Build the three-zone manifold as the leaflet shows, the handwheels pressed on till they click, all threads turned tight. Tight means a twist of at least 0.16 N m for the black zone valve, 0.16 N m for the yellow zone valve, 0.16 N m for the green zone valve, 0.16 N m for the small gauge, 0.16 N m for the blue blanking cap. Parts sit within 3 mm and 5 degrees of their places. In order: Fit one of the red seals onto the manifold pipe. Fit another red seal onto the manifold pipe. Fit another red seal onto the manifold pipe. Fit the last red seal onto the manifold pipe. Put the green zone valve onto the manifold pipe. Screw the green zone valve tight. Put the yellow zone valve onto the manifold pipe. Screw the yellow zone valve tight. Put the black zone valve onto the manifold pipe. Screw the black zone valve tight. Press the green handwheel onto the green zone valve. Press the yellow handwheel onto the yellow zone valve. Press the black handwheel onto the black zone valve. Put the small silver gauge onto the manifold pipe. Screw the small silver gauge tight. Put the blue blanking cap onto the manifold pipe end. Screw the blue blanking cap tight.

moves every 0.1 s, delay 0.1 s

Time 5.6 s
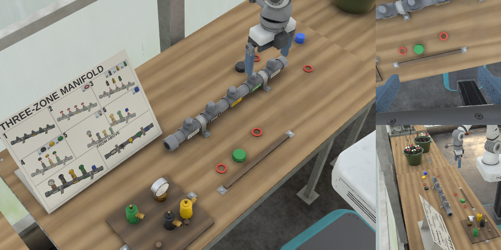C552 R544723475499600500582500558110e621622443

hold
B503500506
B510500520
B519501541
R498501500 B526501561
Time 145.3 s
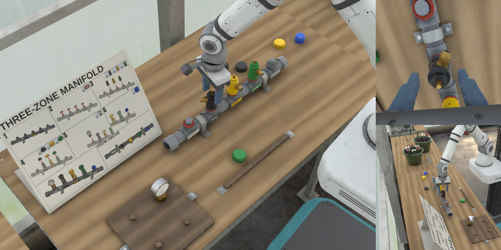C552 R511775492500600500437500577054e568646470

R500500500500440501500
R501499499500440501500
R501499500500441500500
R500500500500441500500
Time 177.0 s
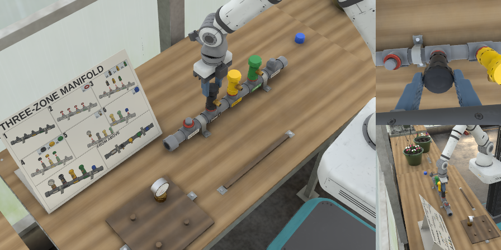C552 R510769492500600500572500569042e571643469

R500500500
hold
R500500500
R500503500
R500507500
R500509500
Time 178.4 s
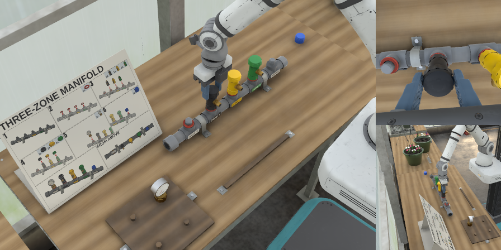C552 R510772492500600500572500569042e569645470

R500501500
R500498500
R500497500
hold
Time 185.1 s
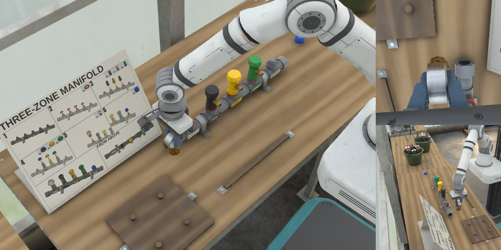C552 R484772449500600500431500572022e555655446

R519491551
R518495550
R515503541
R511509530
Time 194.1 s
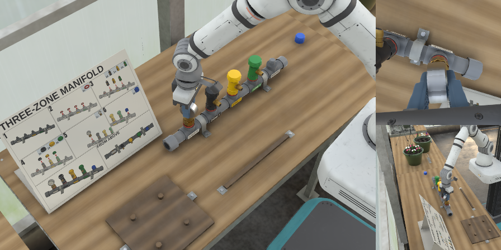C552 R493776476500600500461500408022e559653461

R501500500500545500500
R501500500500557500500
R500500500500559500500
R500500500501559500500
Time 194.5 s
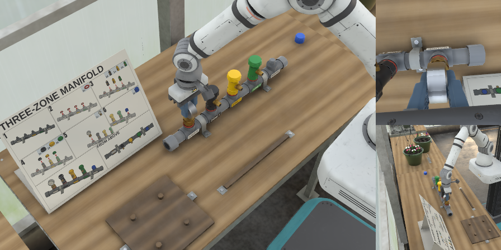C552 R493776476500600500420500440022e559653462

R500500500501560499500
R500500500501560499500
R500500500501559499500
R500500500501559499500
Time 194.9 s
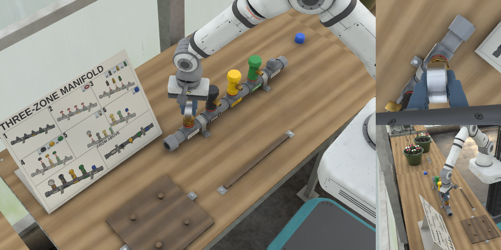C552 R493776476500600499402500520022e559653462

R500500500501559499500
R500500500501559499500
R500500500501560499500
R500500500500560499500
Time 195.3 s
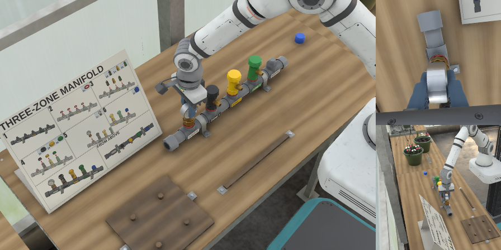C552 R493776476499600500449500586022e559652462

R500500500500559499500
R500500500500559499500
R500500500500560499500
R500500500500560499500
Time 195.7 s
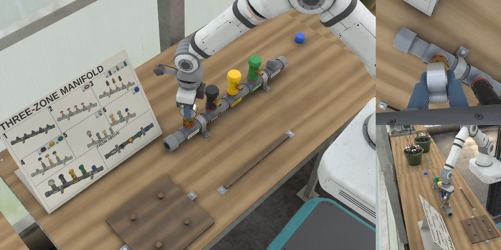C552 R493776475499600500531500595022e559652462

R500500500500559499500
R500500500500559499500
R500500500500560499500
R500500500500560499500
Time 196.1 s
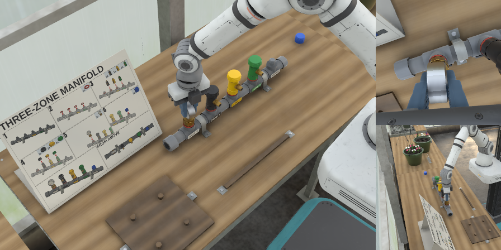C552 R493776475499600500592501540022e559652461

R500500500500559499500
R500500500500559499500
R500500500500560499500
R501500500500560499500
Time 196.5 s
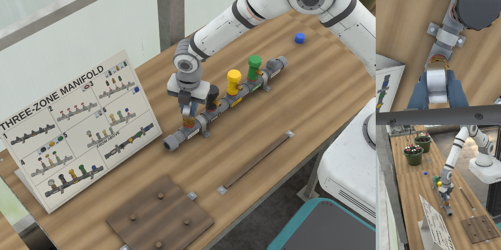C552 R493776475500600500591501458022e559653461

R501500500500559499500
R501500500500559499500
R501500500500556499500
R501500500500536499500
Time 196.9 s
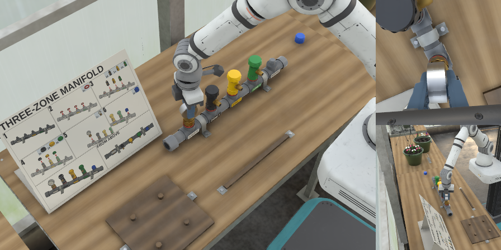C552 R493776475500600500529500404022e559653461

R501500500500514499500
hold
hold
R501500500500500499540
hold
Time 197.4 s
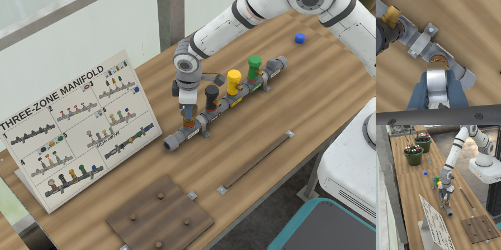C552 R493776475500600500497500400022e559653462

hold
R500499500
R499499500500500500500
hold
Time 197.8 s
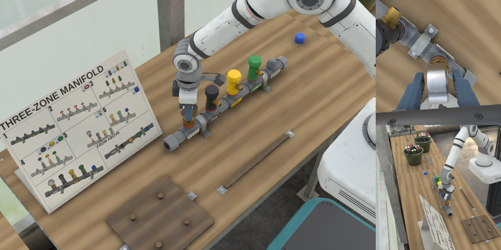C552 R493776476500600500497500400044e558653462

R500500500
hold
R500500500500496500500
R500500500500477500500
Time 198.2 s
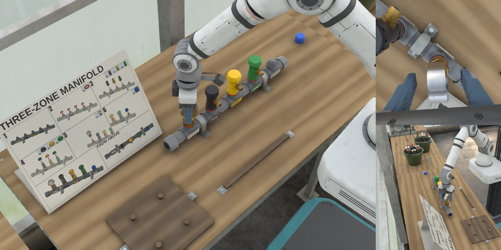C552 R493776476500600500497500400062e558653462

R500500500500455500500
R500500500500443500500
R500499500499441500500
R500499500499441500500
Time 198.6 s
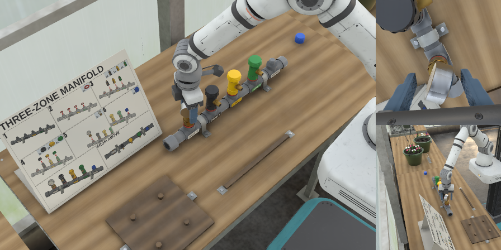C552 R493776476500600500547500412062e558653461

R500499500499441500500
R500500500500441500500
R500500500500441500500
R500500500499440500500
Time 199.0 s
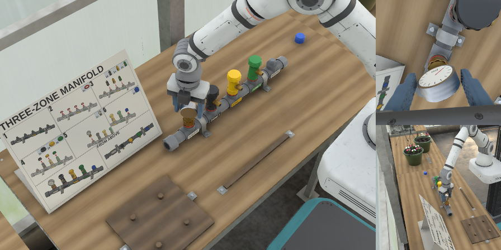C552 R493776476500600500597500477062e558653462

R500500500499440500500
R500500500499441500500
R501500499500441500500
R501500500500441500500
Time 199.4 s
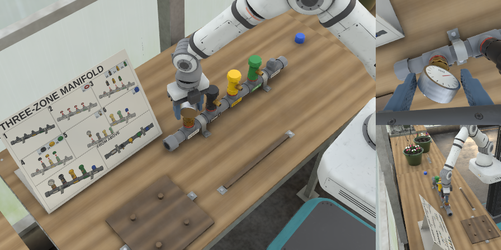C552 R493776476500600500582500557062e558653462

R500499500499441500500
R500499500499441500500
R500500500500440500500
R500500500500440500500
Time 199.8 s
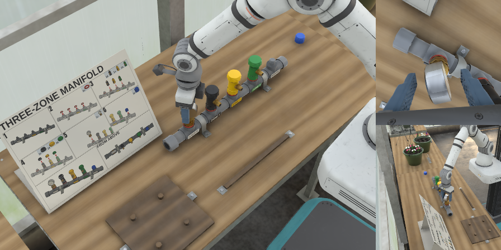C552 R493776476500600500512500599062e558653462

R500500500499441500500
R500500500499441500500
R500500500500441500500
R500499499500440501500
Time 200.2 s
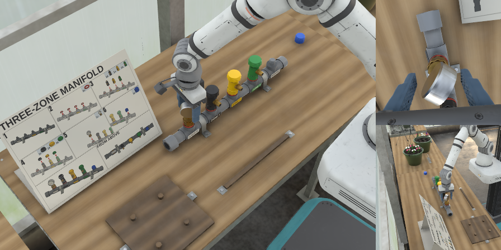C552 R493776476500600500433501574062e558653462

R500499500499440500500
R501500500499441500500
R500500500500441500500
R500500500500441501500
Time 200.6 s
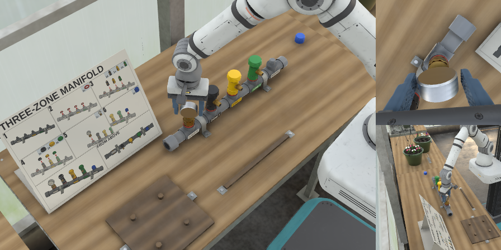C552 R493776476500600500400500499062e558653462

R500499500500441500500
R501500500499441500500
R500500500499444500500
R500500500500464500500
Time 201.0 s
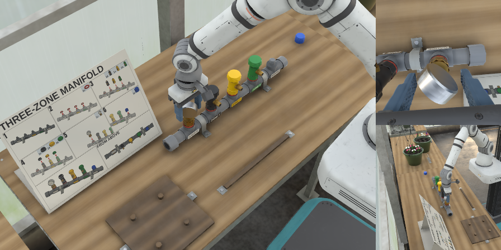C552 R493776476500600500426500432062e558653461

R500500500500486500500
hold
R500500500500500500500
R500499500500500500460
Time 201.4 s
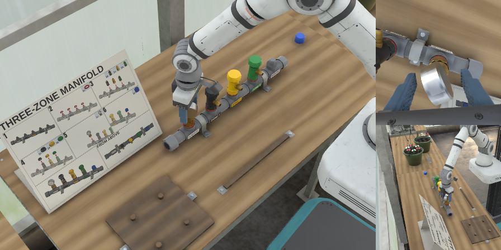C552 R493776475500600500461500408062e558653462

R500499500500500500460
R500499500500500500460
R500500500500500500460
R500500500500500500460
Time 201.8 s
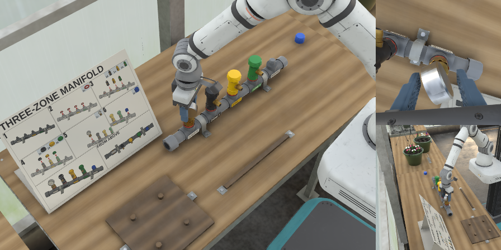C552 R493776476500600500462500408046e558653462

hold
hold
hold
hold
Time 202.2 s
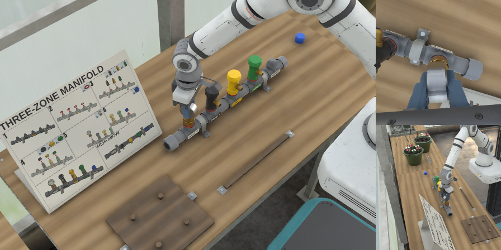C552 R493776476500600500462500408022e558653462

hold
R501500500500504500500
R501500500500524500500
R501500500501545500500
R501500500501557500500
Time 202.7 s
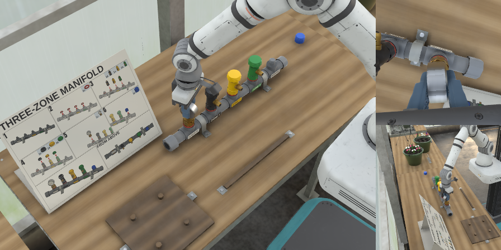C552 R493776476500600500450500413022e558653462

R500500499501559500500
R500500499501559500500
R500500499501559500500
R500500499501560499500
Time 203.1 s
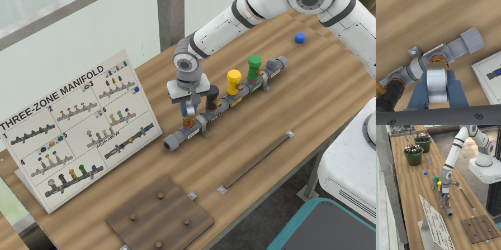C552 R493776476500600499405500467022e558653462

R500500499501560499500
R500500499501559499500
R500500499501559499500
R500500499501559499500
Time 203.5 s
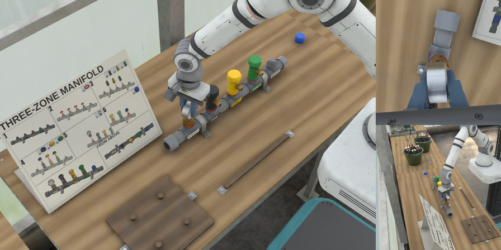C552 R493776476499600499413500550022e559653462

R500500499501560499500
R499500500500560499500
R499500500500559499500
R499500500500559499500
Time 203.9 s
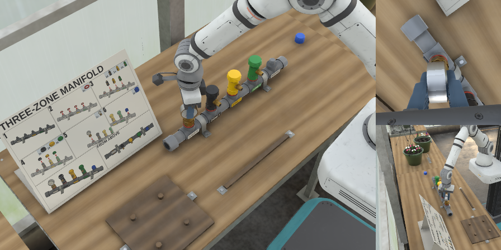C552 R493776476499600500490500600022e559653462

R499500500500560499500
R499500500500560499500
R499500500500559499500
R500500500500559499500
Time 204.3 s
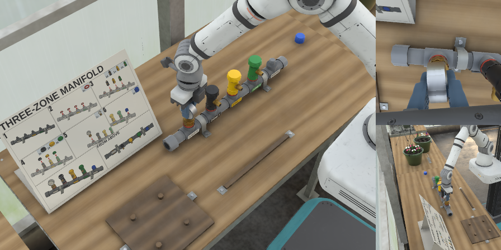C552 R493776475499600500568500573022e559653461

R500500501500559499500
R500500501500560499500
R500500501500560499500
R500500501500559499500
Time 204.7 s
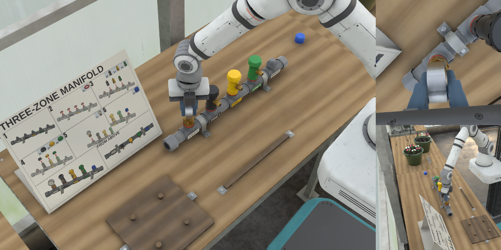C552 R493776475499600501600501498022e558653461

R500500501500559500500
R500500501500560500500
R500500500500560500500
R501500500500559500500
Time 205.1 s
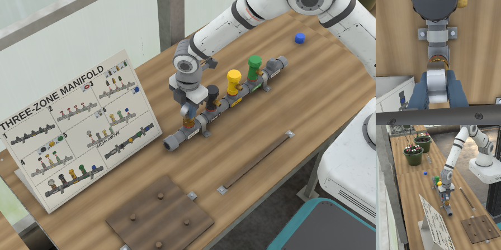C552 R493776475500600500573501431022e558653461

R501500500500555500500
R501499500500536500500
R501499500500515500500
hold
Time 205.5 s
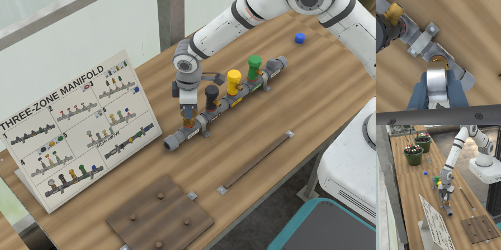C552 R493776475500600500498500400022e558653462

hold
R501499500500500500540
hold
hold
hold
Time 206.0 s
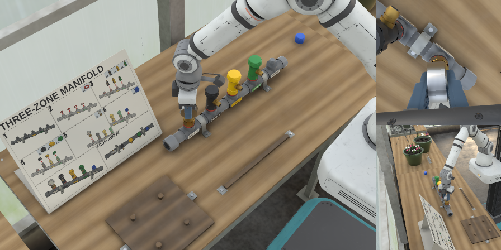C552 R493776475500600500495500400023e558653462

R500500500
hold
hold
hold
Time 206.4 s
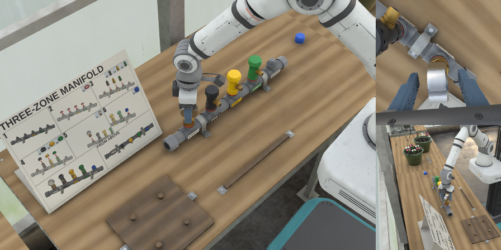C552 R493776476500600500495500400059e558653462

R500500500500496500500
R500500500500478500500
R500500500500458500500
R500500500500447500500
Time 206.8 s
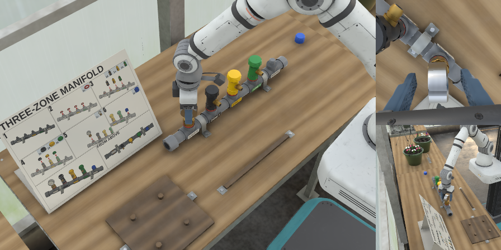C552 R493776476500600500500500400062e558653462

R500500500500445500500
R500500500499445500500
R500499499499445500500
R500499500500445500500
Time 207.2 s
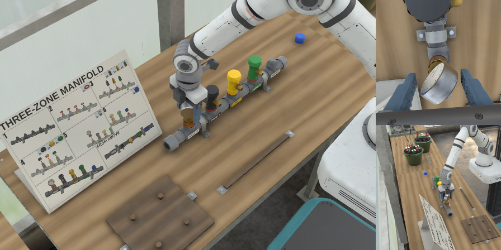C552 R493777476500600500575500433062e558653462

R500500500500445500500
R500500500500445500500
R500500500500445500500
R500499500500445500500
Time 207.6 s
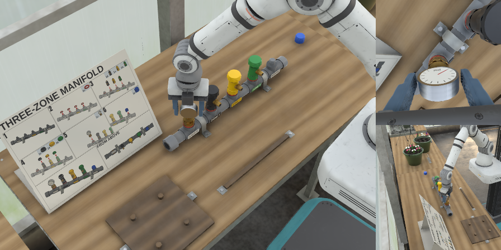C552 R493776475500600500600500496062e558653462

R500500500499445500500
R500500500499445500500
R500500500500445500500
R500499500500445500500
